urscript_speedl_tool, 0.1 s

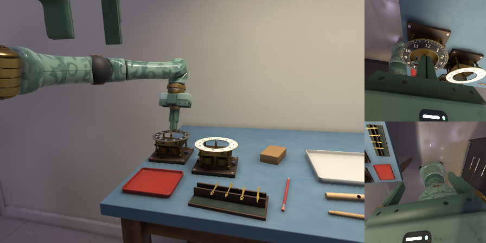R -96 -30 288, 0 100 0, -12 0 -99, 110. L -41 246 884, -11 94 -33, 95 0 -32, 1. Camera 352, -1 25 97, 100 4 0

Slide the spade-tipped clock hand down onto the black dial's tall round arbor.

speedl(in_tool([0.000, 0.000, 0.000, 0.00, 0.00, 0.00]), a=5) # right
rq_move(0) # right
speedl(in_tool([0.007, 0.003, 0.014, 0.00, 0.00, 0.00]), a=5) # left
rq_move(248) # left
